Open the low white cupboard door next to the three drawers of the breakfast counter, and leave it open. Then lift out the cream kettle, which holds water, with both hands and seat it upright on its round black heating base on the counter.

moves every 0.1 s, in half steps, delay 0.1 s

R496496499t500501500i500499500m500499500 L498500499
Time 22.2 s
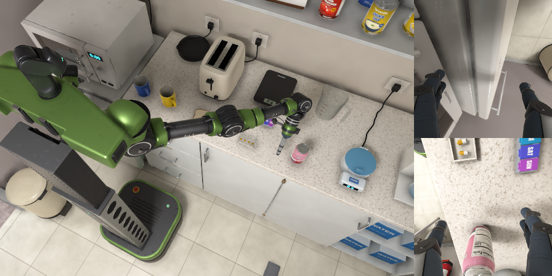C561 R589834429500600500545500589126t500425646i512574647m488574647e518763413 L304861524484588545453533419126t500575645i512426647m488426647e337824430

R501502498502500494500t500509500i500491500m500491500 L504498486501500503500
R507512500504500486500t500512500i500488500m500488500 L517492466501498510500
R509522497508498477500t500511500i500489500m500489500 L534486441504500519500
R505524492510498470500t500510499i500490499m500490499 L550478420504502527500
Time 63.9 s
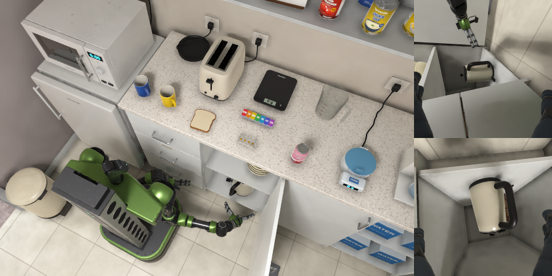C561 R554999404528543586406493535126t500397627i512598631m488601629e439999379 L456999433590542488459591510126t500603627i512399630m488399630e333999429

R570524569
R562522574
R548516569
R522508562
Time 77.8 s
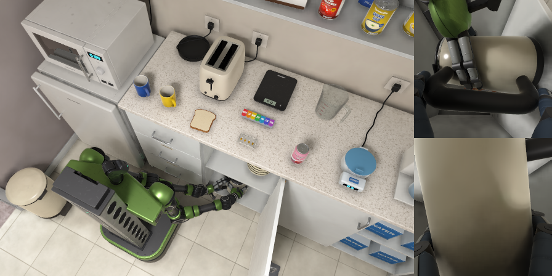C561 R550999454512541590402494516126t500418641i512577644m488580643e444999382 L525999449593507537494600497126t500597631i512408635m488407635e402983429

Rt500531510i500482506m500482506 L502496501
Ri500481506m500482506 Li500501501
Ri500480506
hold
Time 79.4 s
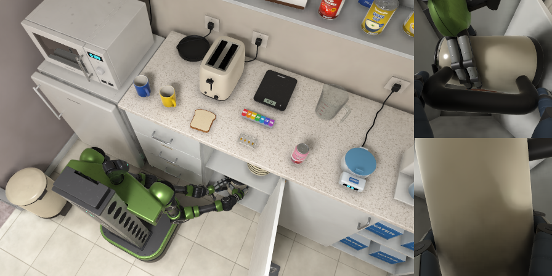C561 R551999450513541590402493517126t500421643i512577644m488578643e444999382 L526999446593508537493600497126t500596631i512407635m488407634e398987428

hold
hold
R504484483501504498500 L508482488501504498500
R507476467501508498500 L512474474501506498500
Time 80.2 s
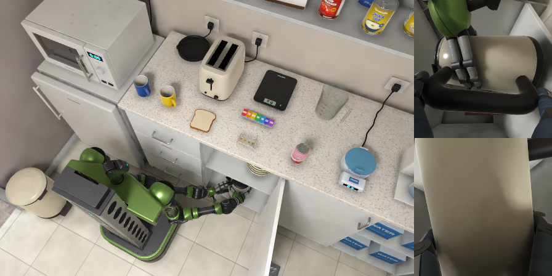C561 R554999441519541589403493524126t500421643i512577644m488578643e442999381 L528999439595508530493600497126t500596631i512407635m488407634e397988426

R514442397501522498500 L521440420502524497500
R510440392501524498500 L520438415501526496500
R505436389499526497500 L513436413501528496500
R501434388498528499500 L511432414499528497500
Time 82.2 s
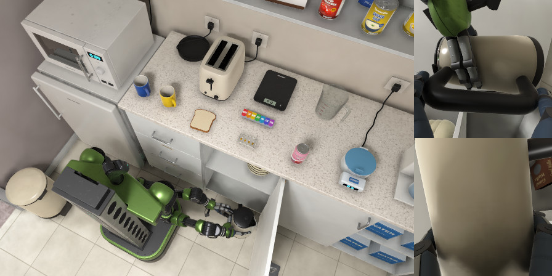C561 R548991366574541553444493583126t500421643i512577644m488578643e429999383 L527993382591508459492600503126t500596631i512407635m488408634e394989419

R494488498499500497500
R496490499
R496490499
hold
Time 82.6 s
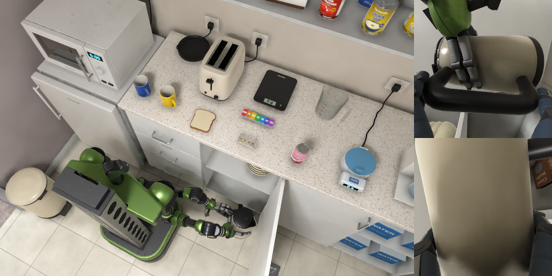C561 R547990366574541553444493583126t500421643i512577644m488578643e429999383 L527993381591508459492600503126t500596631i512407635m488408634e394989419

R496486499 L502486497
R496480499e500490500 L502480497e503488499
R496470499e500480500 L502470497e503478499
R496462499e500468500 L502460497e503468499
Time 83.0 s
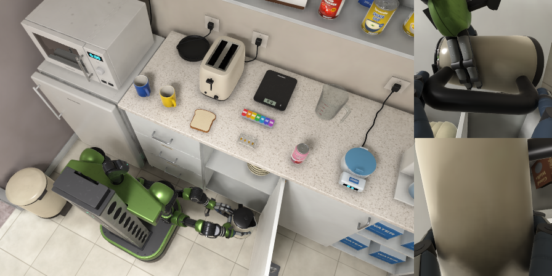C561 R547988366574541553444493583126t500421643i512577644m488578643e429999383 L527991381591508459492600503126t500596631i512407635m488408634e394987419

R496454499e500462500 L501454498e503460499
R496446499e500456500 L501446498e503454499
R496438499e503452499 L502438497i500501500e503448499
R496430499e507450497 L502430497i500501500e504446498
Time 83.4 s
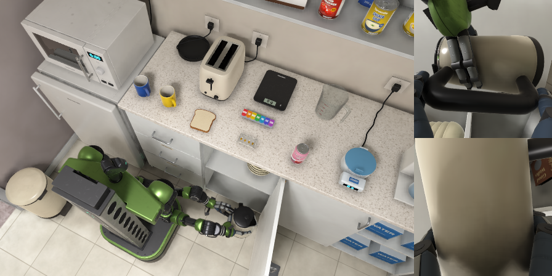C561 R547982366574541553444493583126t500421643i512577644m488578643e429999383 L527985381591508459492600503126t500596631i512408635m488408634e394982419

R497428501e508450495 L501428496i500499500e506446499
R497434501e504450498 L499432497e504446498
R494438501e503450499 L502436497i500502502e503446499
R496442499e500450500 L502442497e503448499
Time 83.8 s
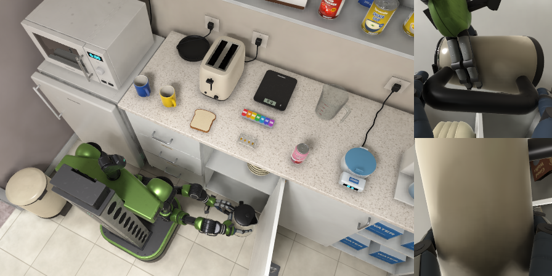C561 R547970366574541553444493583126t500421643i512577644m488578643e430991383 L527973381591508459492600503126t500596631i512407635m488408634e395971419

R496442499e500450500 L502442497e503448499
R496442499e500450500 L501442496i500501501e503448499
R496442499e500450500 L501442496i500501500e503448499
R496440499e501450498 L501440496e503448499
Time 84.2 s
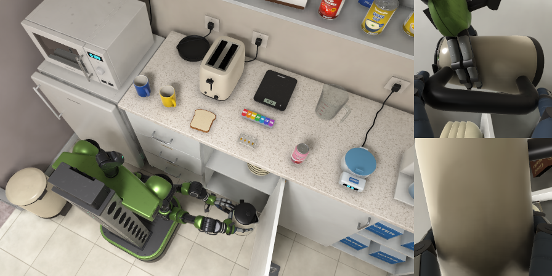C561 R547963366574541553444493583126t500421643i512577644m488578643e430984383 L527966381591508459492600503126t500596631i512407635m488408634e395964419

R496442499e500450500 L502442497e503448499
R496440499e503450499 L501438498e503446499
R496440499e500450500 L501440498e503446499
R494442501e500448500 L501440498e503446499
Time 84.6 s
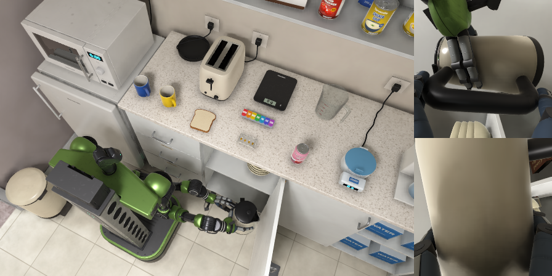C561 R548954366574541553444493583126t500421643i512577644m488578643e430975383 L527957381591508459492600503126t500596631i512408635m488408634e395955419

R496440499e501448498 L501440496t500494504m500501501e503446499
R496440499e501448498 L501440496e503446499
R496438499e503448499 L501436496e504446498
R496440499e501450498 L502440497e503446499
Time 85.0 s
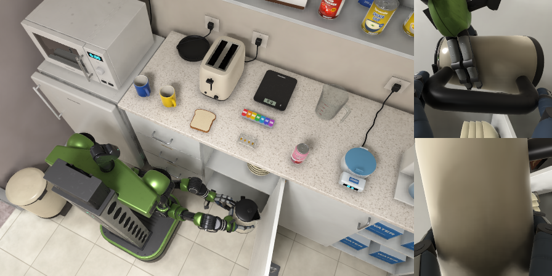C561 R548943366574541553444493583126t500421643i512577644m488578643e430964383 L527946381591508459492600503126t500596631i512408635m488407634e394944419

R496442499e500450500 L501442498i500501501e503448499
R496440499e501450498 L501440498e503448499
R494442501t500527508i500481506m500481507e500450500 L499440497e503448499
R494440501e503450499 L501440496e504448498
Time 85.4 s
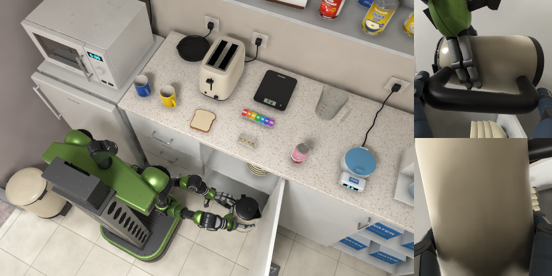C561 R548934366574541553444493583126t500421643i512577644m488578643e430955383 L527937382591508459492600503126t500596631i512408635m488407634e394935419

R496444499e500450500 L501442496e503448499
R496438499e503450499 L501438496e504446498
R496440499e503448499 L501438496e504446498
R496440499e501450498 L501440496e503446499
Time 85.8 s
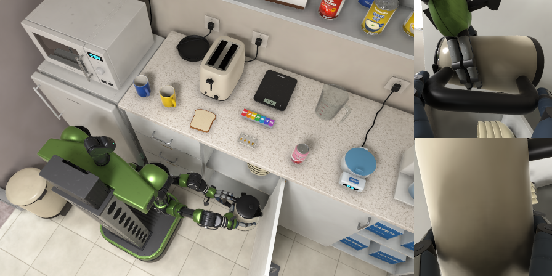C561 R548925366574541553444493583126t500421643i512577644m488578643e430946383 L527928381591508459492600503126t500596631i512408635m488407634e394926419

R496442499e501450498 L501440496e503446499
R496440499e500450500 L501440496e503446499
R494440501e500448500 L499438497e503446499
R494438501e501448498 L499438497e503446499
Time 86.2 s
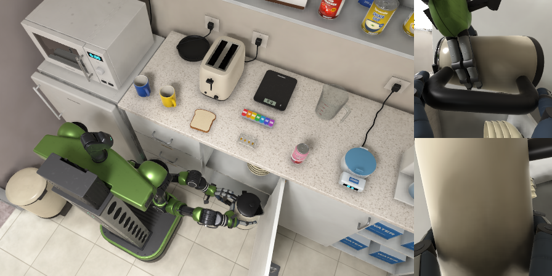C561 R548916366574541553444493583126t500421643i512577644m488578643e430937383 L527919381591508459492600503126t500596631i512408635m488407634e394917419

R494440501e500448500 L499440497e503446499
R496442499e500448500 L501442496e504446498
R496448499e496448502 L501448496e503446499
R494456498e495452504 L501456496e501450498
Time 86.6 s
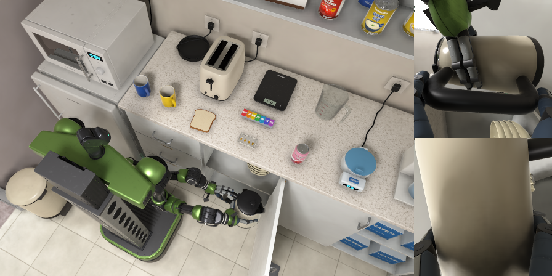C561 R548907366574541553444493583126t500421643i512577644m488578643e429927383 L527910382591508459492600503126t500596631i512408635m488407634e394907419

R494464498e496464502 L501464496e501462498
R496474499e500478500 L499472497e503476499
R494482501
hold
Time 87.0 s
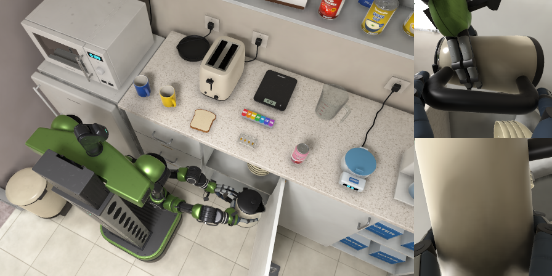C561 R548904366574541553444493583126t500421643i512577644m488578643e429923383 L527907381591508459492600503126t500596631i512408635m488407634e394903419

hold
L501488496
hold
hold
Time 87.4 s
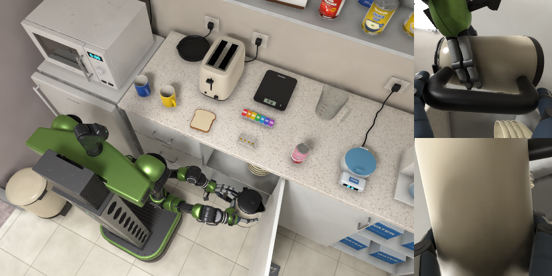C561 R548904366574541553444493583126t500421643i512577644m488578643e429922383 L527907382591508459492600503126t500596631i512408635m488407634e394903419

R496488499 L501486496
R496482499e503494499 L501482496e504490498
R494474498e503486499 L501474496e504482498
R494466498e500474500 L501464496e504472498
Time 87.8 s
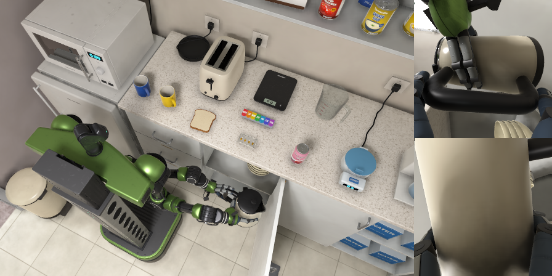C561 R548903366574541553444493583126t500421643i512577644m488578643e429921383 L527906382591508459492600503126t500596631i512408635m488407634e394902419

R493458500e500466500 L499456497e503464499
R494450501e501458498 L499448497e503454499
R494440501e503452499 L499440497e504448498
R496434499e507448497 L501434496m500501501e506444499
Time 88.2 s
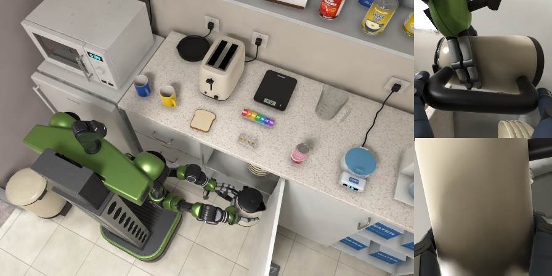C561 R548897366574541553444493583126t500421643i512577644m488578643e429917383 L527900382591508459492600503126t500596631i512408635m488407634e394897419

R494426498e509448497 L501426496e507442497
R494428498e508450495 L501428496e506444499
R494434501e507450497 L499434497e506446499
R494440501e503450499 L499440497e504448498
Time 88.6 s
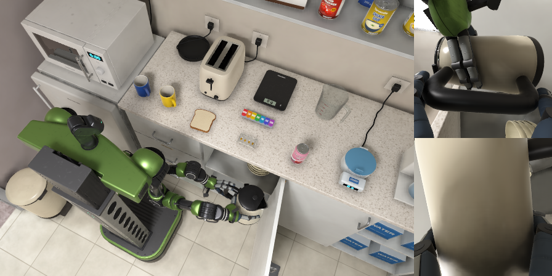C561 R548885366574541553444493583126t500421643i512577644m488578643e430905383 L527888381591508459492600503126t500596631i512408635m488407634e394885419

R494442501e503450499 L499440497e504446498
R494440498e503450499 L501440496e504446498
R494442498e503450499 L501442496e504446498
R494440498e503450499 L501440496e504446498
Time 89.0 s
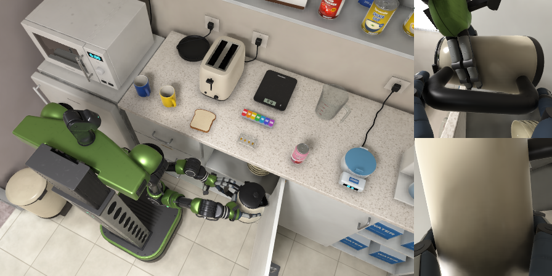C561 R548877366574541553444493583126t500421643i512577644m488578643e430899383 L527880382591508459492600503126t500596631i512408635m488407634e394879419

R496442499e501450498 L501440496e504446498
R494438501e503450499 L499438497e504446498
R493440500e503450499 L499440497e504446498
R493442500e503450499 L499440497e504446498
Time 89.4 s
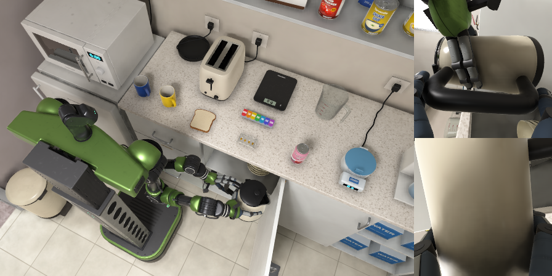C561 R548867366574541553444493583126t500421643i512577644m488578643e430888383 L527870382591508459492600503126t500596631i512408635m488407634e394867419

R494444498e500450500 L501442496e504448498
R494440498e504450498 L501440496e504446498
R494440498e504450498 L501440496e504446498
R493440500e503450499 L499440497e504446498
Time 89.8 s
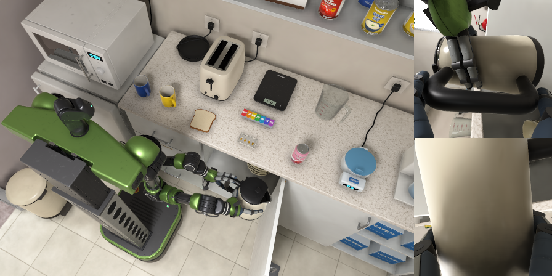C561 R548858366574541553444493583126t500421643i512577644m488578643e430879383 L527861382591508459493600503126t500596631i512408635m488407634e394859419

R493444500e501450498 L498442496e504446498
R493440500e503450499 L498440496e504446498
R494442498e503450499 L501440496e504446498
R496440499e504450498 L501438496e506446499
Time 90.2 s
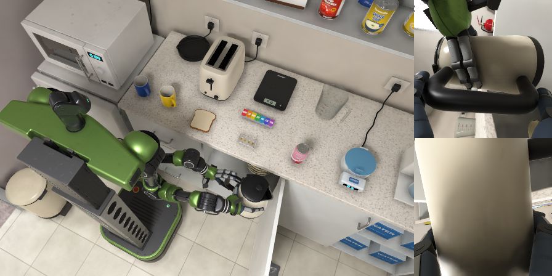C561 R548849366574541553444493583126t500421643i512577644m488578643e430870383 L527852382591508459492600503126t500596631i512408635m488407634e394850419

R496440499e504450498 L501438496e506446499
R493442500e503450499 L499440497e504446498
R493442500e501450498 L499442497e504446498
R493440500e503450499 L498440496e504446498
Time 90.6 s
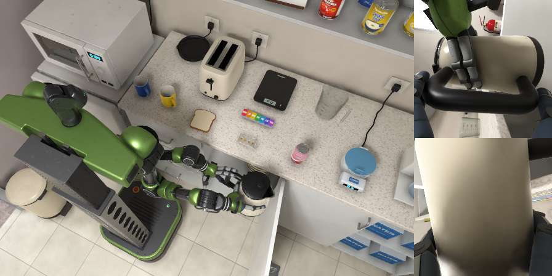C561 R548840366574541553444493583126t500421643i512577644m488578643e430861383 L527843382591508459492600503126t500596631i512408635m488407634e394841419

R493440500e503450499 L498440496e504446498
R494440498e504450498 L499440494e504446498
R494442498e503450499 L501442496e504446498
R494440498e503450499 L501440496e506446499
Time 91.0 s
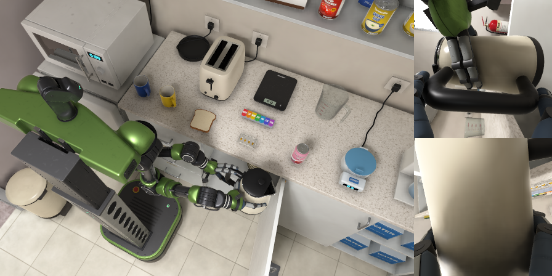C561 R548832366574541553444493583126t500421643i512577644m488578643e430854383 L527835382591508459492600503126t500596631i512408635m488407634e394834419

R493440500e503450499 L499440497e506446499
R493442500e503450499 L498440496e504446498
R493444500e500450500 L498444496e504446498
R493450500e497448501 L498450496e503446499
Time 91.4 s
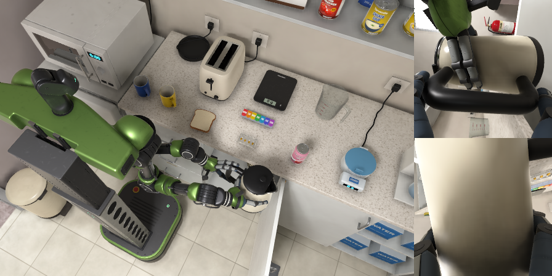C561 R548823366574541553444493583126t500421643i512577644m488578643e429845383 L527826382591508459492600503126t500596631i512408635m488407634e394825419

R493458500e496454502 L499458497e503452499
R493468500e499468502 L499466497e504464498
R493476500e503482499 L499476497e504480498
hold
